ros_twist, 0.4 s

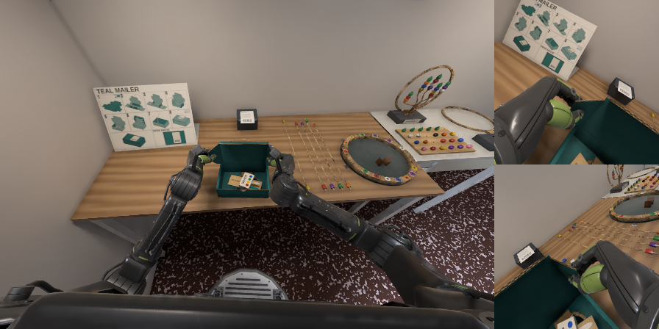R 534 -78 938, 70 48 -53, 56 -83 0, 0, tips 17 38 124, 25 50 125, 5 49 123, -10 42 56, -22 42 51. L 538 155 942, 67 -52 -52, -62 -79 -1, 0, tips 15 -40 123, 25 -50 124, 6 -53 125, -10 -42 57, -22 -41 52. Base. Head 2 50. Camera 99 3 1417, 64 2 -77, 4 -100 0

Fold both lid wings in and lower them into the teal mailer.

right_twist: {linear: {x: -0.022, y: 0.047, z: -0.007}, angular: {x: 0.09, y: -0.13, z: -0.38}}
right_gripper: {position: 0.000}
right_thumb: {thumb_x: -0.003, thumb_y: 0.002, thumb_z: 0.002}
right_index: {index_x: 0.000, index_y: -0.004, index_z: -0.003}
right_middle: {middle_x: 0.000, middle_y: 0.007, middle_z: 0.007}
right_ring: {ring_x: 0.001, ring_y: 0.003, ring_z: -0.001}
right_little: {little_x: 0.000, little_y: 0.000, little_z: 0.000}
left_twist: {linear: {x: -0.027, y: -0.050, z: -0.008}, angular: {x: -0.08, y: -0.09, z: 0.36}}
left_gripper: {position: 0.000}
left_thumb: {thumb_x: 0.000, thumb_y: 0.000, thumb_z: 0.000}
left_index: {index_x: 0.000, index_y: 0.002, index_z: 0.000}
left_middle: {middle_x: 0.001, middle_y: -0.006, middle_z: 0.004}
left_ring: {ring_x: 0.001, ring_y: -0.003, ring_z: -0.004}
left_little: {little_x: 0.000, little_y: 0.000, little_z: 0.000}
cmd_vel: {linear: {x: 0.000, y: 0.000}, angular: {z: 0.000}}
head: {pan: 0.00, tilt: 0.00}
